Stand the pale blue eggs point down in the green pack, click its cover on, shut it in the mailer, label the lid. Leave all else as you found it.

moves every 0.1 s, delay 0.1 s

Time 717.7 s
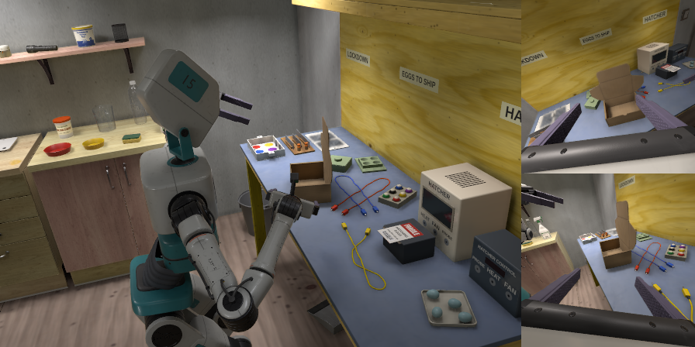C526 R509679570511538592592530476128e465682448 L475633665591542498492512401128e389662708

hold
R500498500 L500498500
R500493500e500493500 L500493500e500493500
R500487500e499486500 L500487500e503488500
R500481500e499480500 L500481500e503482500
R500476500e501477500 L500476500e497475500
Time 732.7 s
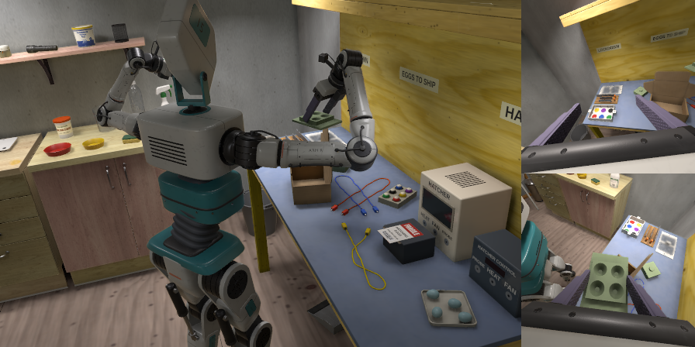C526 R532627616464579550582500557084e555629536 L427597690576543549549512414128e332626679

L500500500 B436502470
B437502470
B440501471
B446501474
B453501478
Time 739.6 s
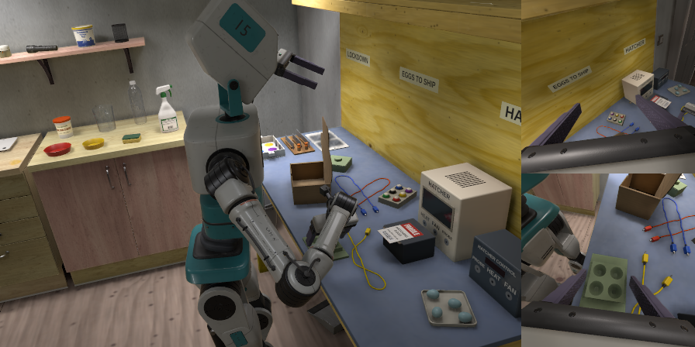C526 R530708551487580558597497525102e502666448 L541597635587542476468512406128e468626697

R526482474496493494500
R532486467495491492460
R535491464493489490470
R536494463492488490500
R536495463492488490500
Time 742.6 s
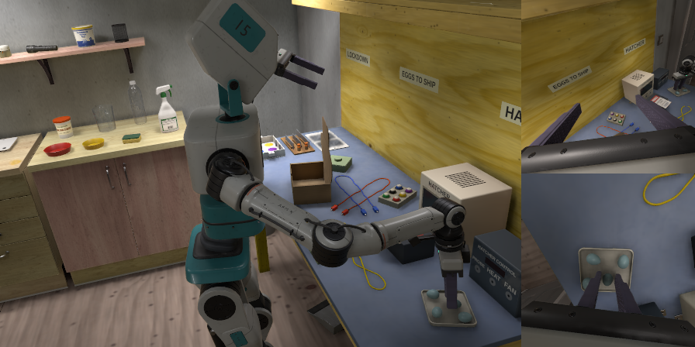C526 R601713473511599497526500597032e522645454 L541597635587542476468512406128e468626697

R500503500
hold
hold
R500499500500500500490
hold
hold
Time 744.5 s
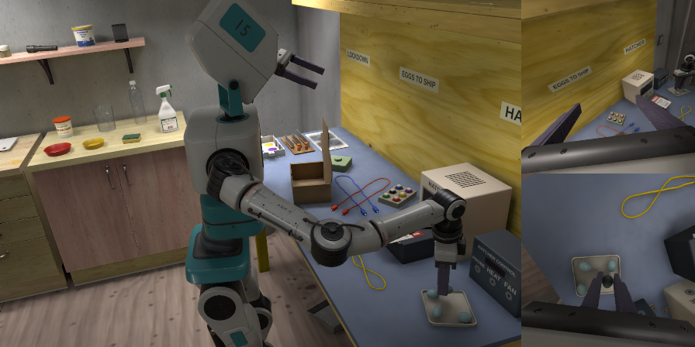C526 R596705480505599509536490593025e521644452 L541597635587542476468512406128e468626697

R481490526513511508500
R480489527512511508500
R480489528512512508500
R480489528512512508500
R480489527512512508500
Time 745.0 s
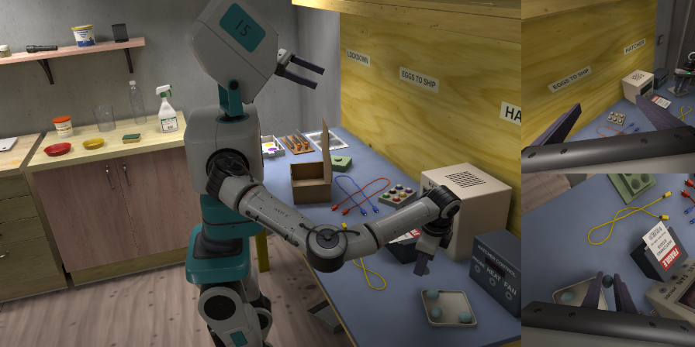C526 R586700495496594533557475578025e518646450 L541597635587542476468512406128e468626697

R479490528512512508500
R478490528512512508500
R478491529512512508500
R478492529512512509500
R477493529512513509500
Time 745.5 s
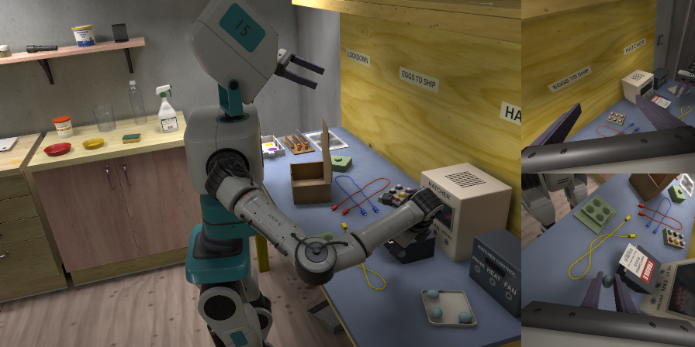C526 R575694511494583555577469556025e511651445 L541597635587542476468512406128e468626697

R476495529511513508500
R475496530511512508500
R475498530511512509500
R475500529511513508500
R474502528512513508500
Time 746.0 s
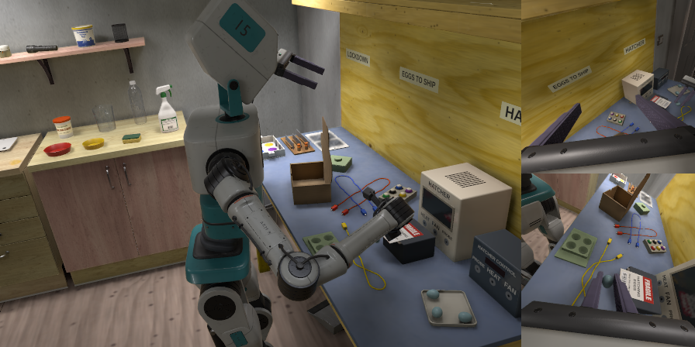C526 R562691528497569572592474529025e500656440 L541597635587542476468512406128e468626697

R474504528512512508500
R474506528512512508500
R473508528511512508500
R473510527511512507500e475512497
R474511526512512507500
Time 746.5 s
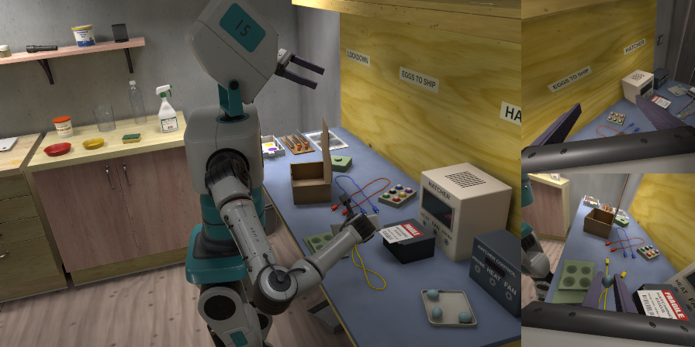C526 R548694544508552585599485500025e487660435 L541597635587542476468512406128e468626697

R475511525512512507500
R478511523511510506500
R483508517509507504500
R489505510506505503500
R495503505
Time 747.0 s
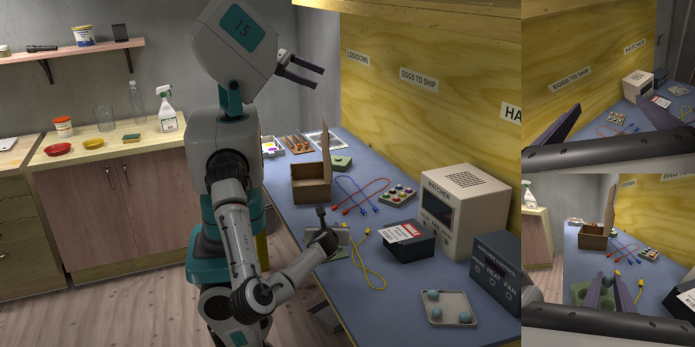C526 R535700557521534592598498479025e475667437 L541597635587542476468512406128e467626697

hold
hold
hold
R500506499
R500512500
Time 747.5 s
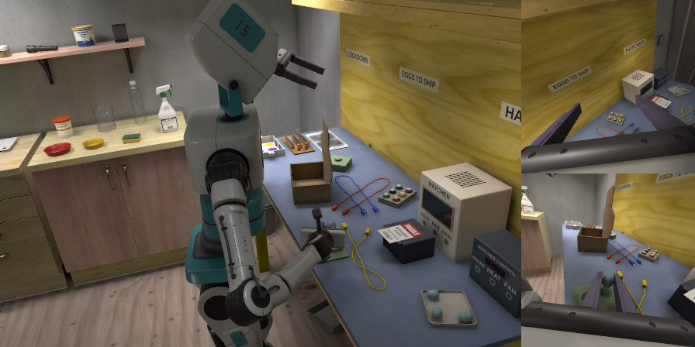C526 R534701558522533592597500477025e474668437 L541597635587542476468512406128e467626697

R500516500
R500517500500500500507
R500513500
R500508500
hold
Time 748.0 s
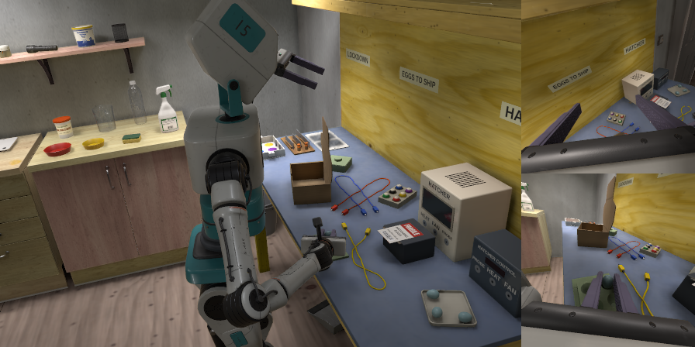C526 R534708558522533592597500477025e472672440 L541597635587542476468512406128e467626697

hold
hold
hold
hold
R501495499
R502489497500501501500
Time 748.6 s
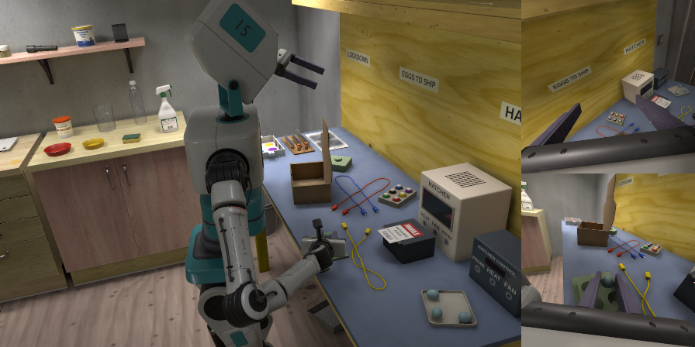C526 R534708558522533592597500477032e472672439 L541597635587542476468512406128e467626697

R507483489500502502500
R513480479500502502500
R521482468500502502500
R527486460500503502500
R529490456500503503500
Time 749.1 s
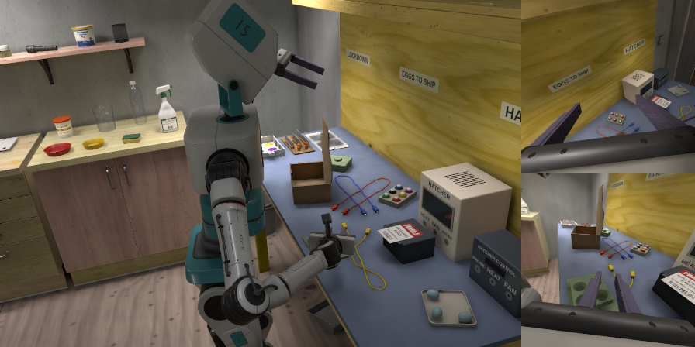C526 R541699546525534591596503473032e472664434 L541597635587542476468512406128e467626697

R530492454500503503500
R531494454500504503500
R531497454500504503500
R531498454500504503500
R531499453500505503500
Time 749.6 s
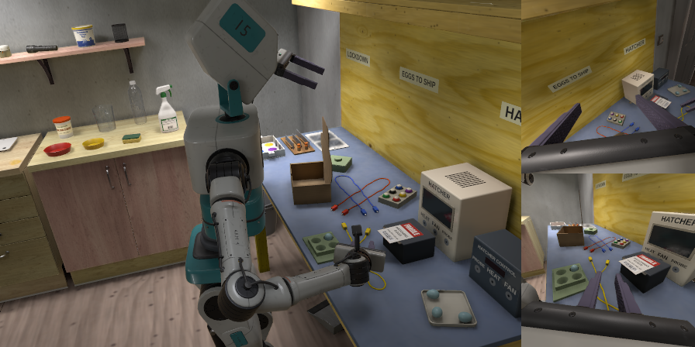C526 R559696518529536589594509466032e471657430 L541597635587542476468512406128e468626697

R530501453499505504500
R530502454499504504500
R531504454500504503500
R531506454500504503500
R530507454500504503500
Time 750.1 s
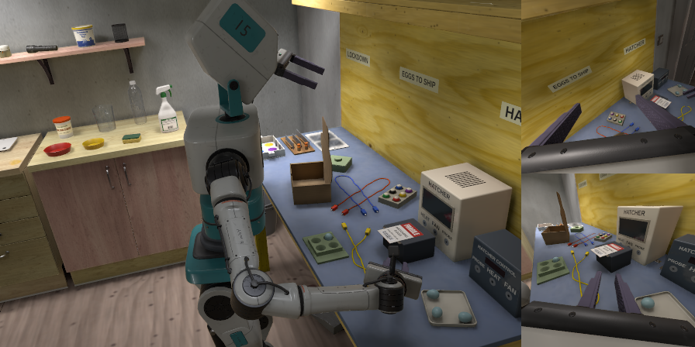C526 R574697494533537587590515459032e476657431 L541597635587542476468512406128e467626697

R530509454500505503500
R529512456500505503500
R527513460499504502500
R521511470499503502500
R514508481499503502500
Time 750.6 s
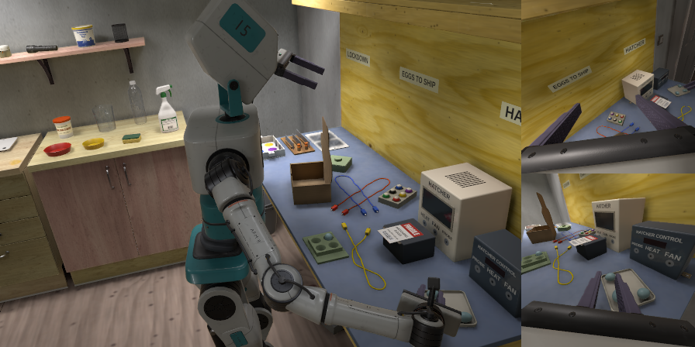C526 R588702470537538585586520453032e493660438 L541597635587542476468512406128e467626697

R507505490
hold
hold
hold
R500505500500500500500
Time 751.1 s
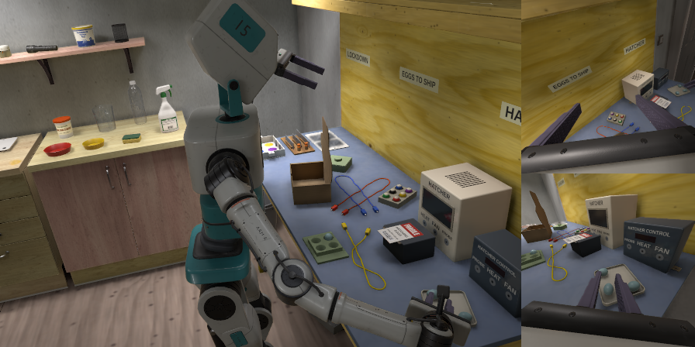C526 R591704466538539584585521452032e499660441 L541597635587542476469512406128e467626697

R500511500
R500516501
R499518500
R499514500
R500508500
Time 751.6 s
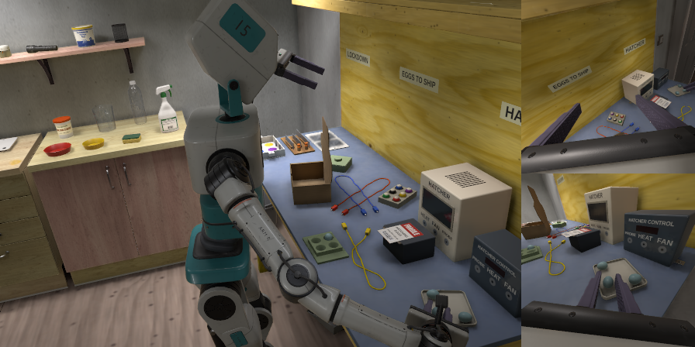C526 R590711466538539584585521452032e501661444 L541597635587542476468512406128e467626697

hold
hold
R500500499500500500491
hold
hold
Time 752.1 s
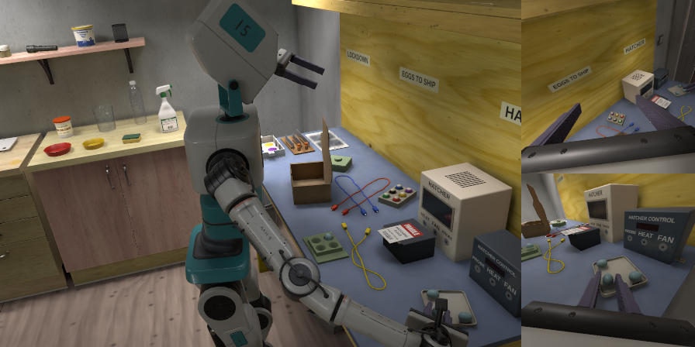C526 R590712466538539584585521452032e503662445 L541597635587542476468512406128e467626697

hold
hold
hold
R500496500
R500491501
R497485504498501503500
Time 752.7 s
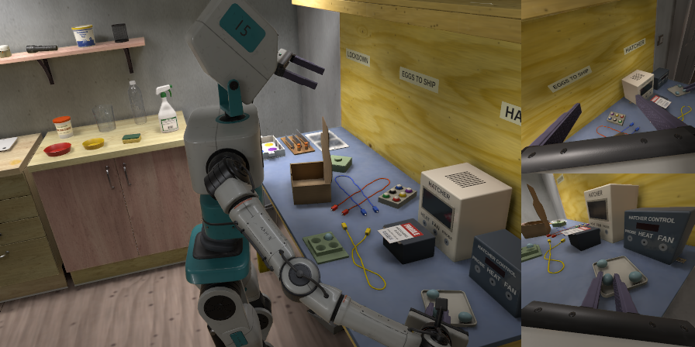C526 R590711466538539584585521452024e502662445 L541597635587542476468512406128e467626697

R493480508496502505500
R488479514495504508500
R484481520493506511500
R481483525492507513500
R478485528492507514500
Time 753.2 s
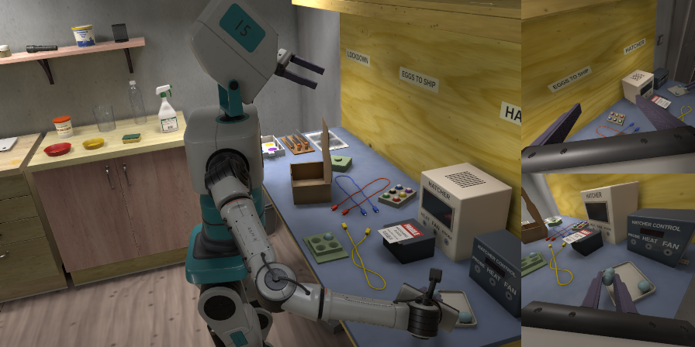C526 R585701473537553576577528443024e484652431 L541597635587542476468512406128e467626697

R477488530492507514500
R476490530492508513500
R476491531492509513500
R476493531493509514500
R476495531493509514500
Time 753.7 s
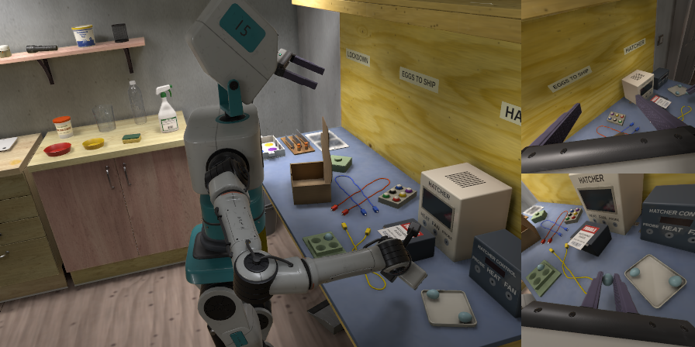C526 R574696488533571562560535428024e480641426 L541597635587542476469512406128e467626697

R475496532492509514500
R475497532492510513500
R475499531492510513500
R475500532492510513500
R475501532492510513500
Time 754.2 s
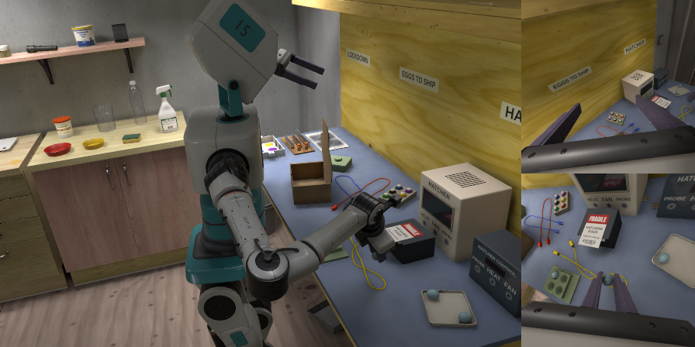C526 R560694506522587545537535414024e487643429 L541597635587542476469512406128e467626697

R474502532492510513500
R474502533492511514500
R474503533492511514500
R474505534492510513500
R474506534492510513500
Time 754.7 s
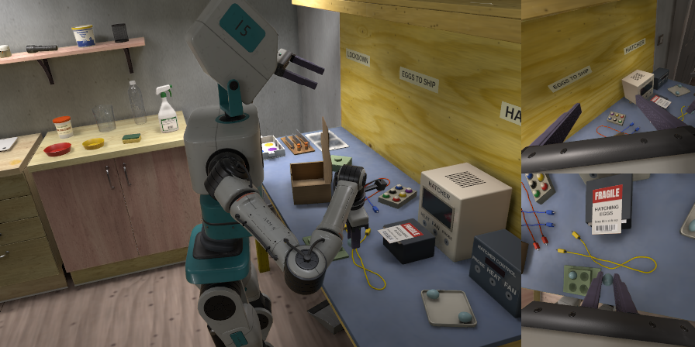C526 R546695525506596528510527404024e508653443 L541597635587542476469512406128e467626697

R473506533492510513500e533498539
R473507533492509513500e531490536
R474508533492509513500e527491537
R475509531492509513500e523492536
R477510529493509512500e517496534
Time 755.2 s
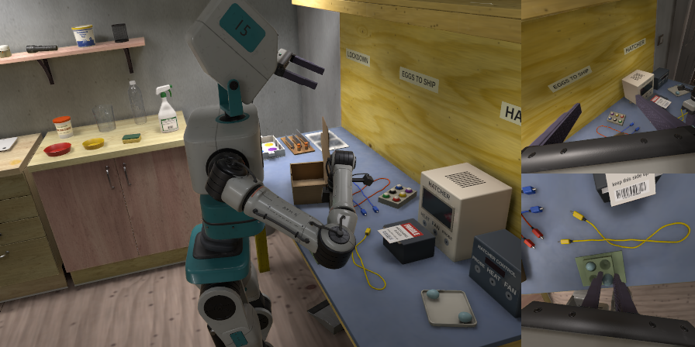C526 R532699544485598513488511401024e526653464 L541597635587542476469512406128e468626697

R483508522495507509500e510501527
R489505514497504506500
R494503507499502503500
hold
hold
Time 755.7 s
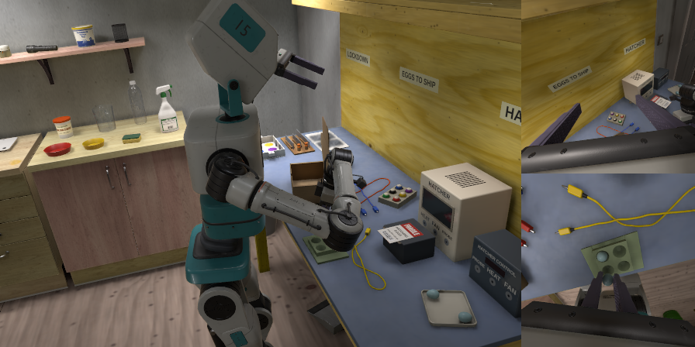C526 R524702554472596507476500403024e532652477 L541597635587542476469512406128e468626697

hold
R500505500
R500511500
R499516499
R499517499500500500507
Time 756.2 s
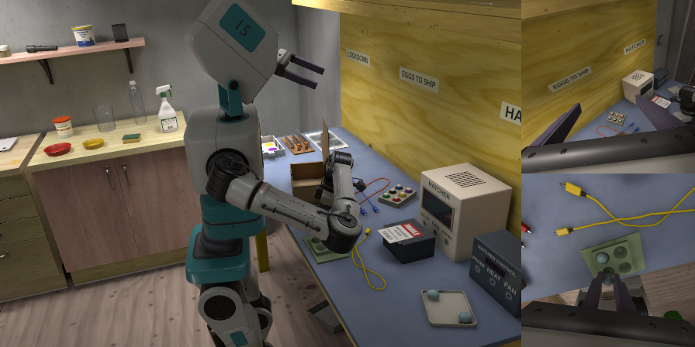C526 R524706554472596507476500403024e531654477 L541597635587542476468512406128e468626697

R500513499
R500508500
hold
R500501500
hold
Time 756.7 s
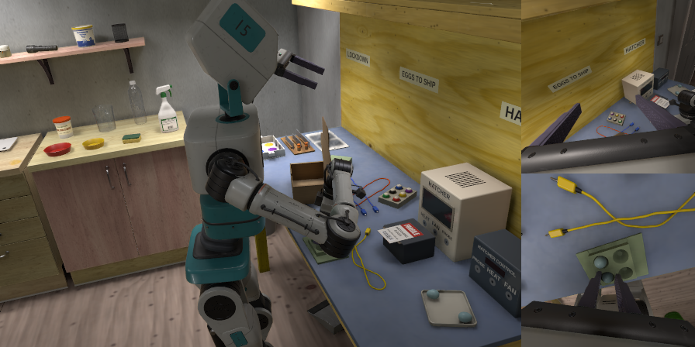C526 R524711554472596507476500403031e529656476 L541597635587542476468512406128e468626697

hold
hold
hold
R501495500
R503489498
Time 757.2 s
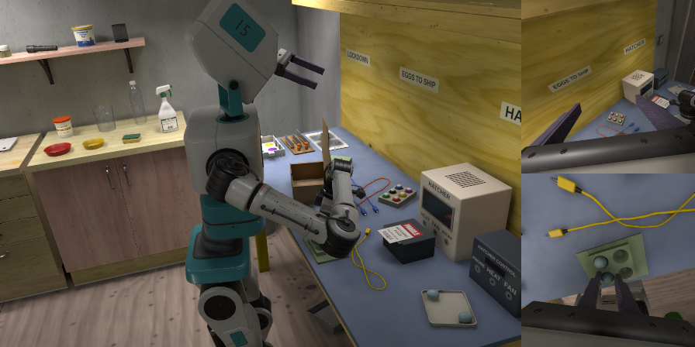C526 R524711554472596507476500403031e529656476 L541597635587542476468512406128e468626697

R508483492500500499500
R515481485501500498500
R525482476501500498500
R533485468501501498500
R537489465501501498500
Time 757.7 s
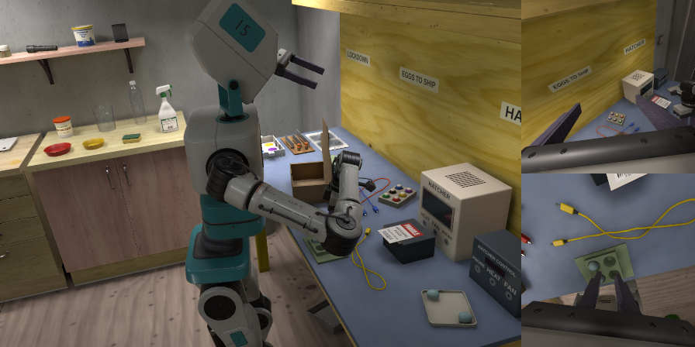C526 R533701545474596508476502403031e530651470 L541597635587542476468512406128e468626697

R537493464501500497500
R538495463501500497500
R539496463501501497500
R539498463501501496500
R538500463501500496500
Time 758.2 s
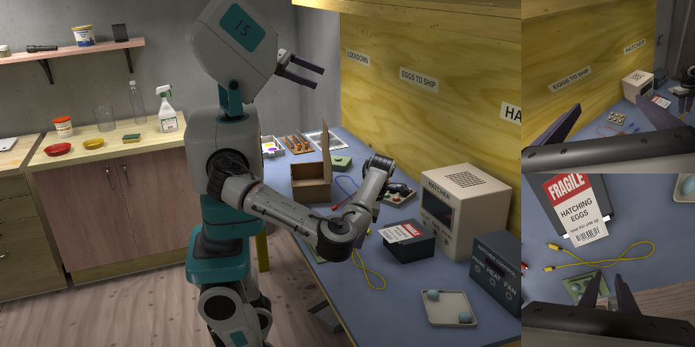C526 R553698525480597511475506403031e525645457 L541597635587542476468512406128e468626697

R538501463501500496500
R539501464501501496500
R539503464501501496500
R538505463501501496500
R537507463501501497500
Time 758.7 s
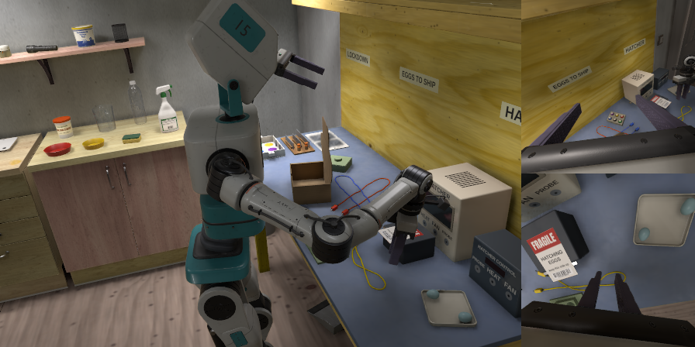C526 R576699501487598514474510404031e522641452 L541597635587542476468512406128e468626697

R538509464501500497500
R536511467501500496500
R532512470500501496500
R524510477500501497500
R516507485500500498500
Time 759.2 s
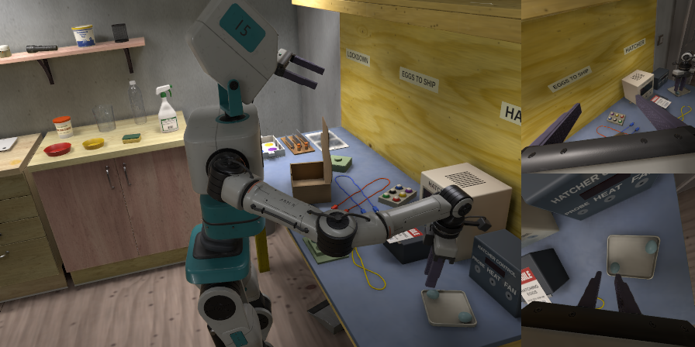C526 R593705483491598516474514405031e526640456 L541597635587542476469512406128e468626697

R508503494
R503501499
hold
hold
R500505500
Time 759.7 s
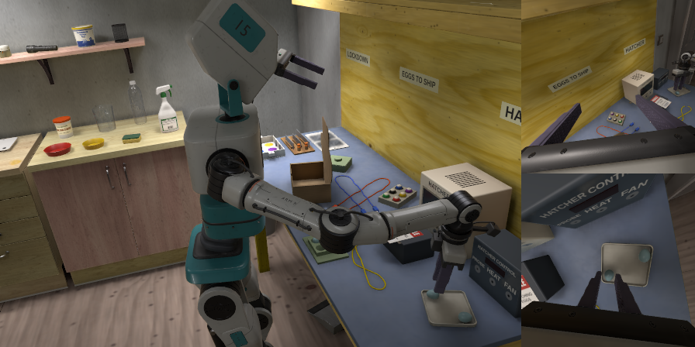C526 R596705482493598516474514404031e527639458 L541597635587542476469512406128e468626697

R499511500500501500500
R499517501500502500500
R500518500
R500514500
R501508500
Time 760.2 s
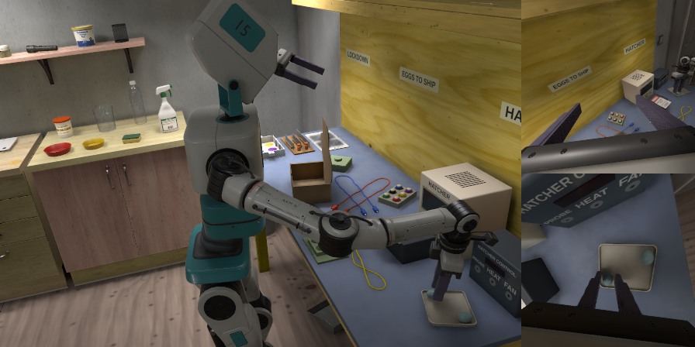C526 R595713482493598516472514405031e526642458 L541597635587542476468512406128e468626697

hold
hold
R500500500500501500491
hold
hold
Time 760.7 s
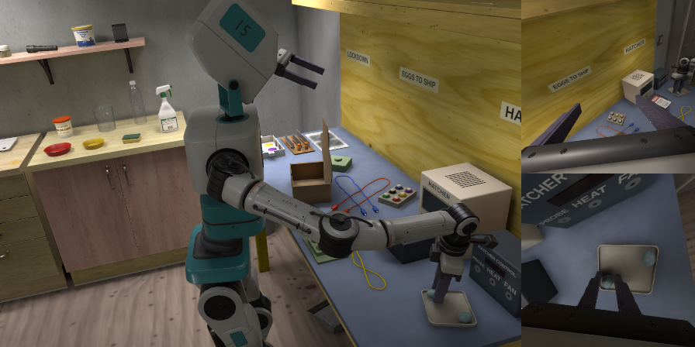C526 R596714482493598516472514405030e526643459 L541597635587542476468512406128e468626697

hold
hold
hold
R499495500
R499490500500499499500
R498485503502497498500
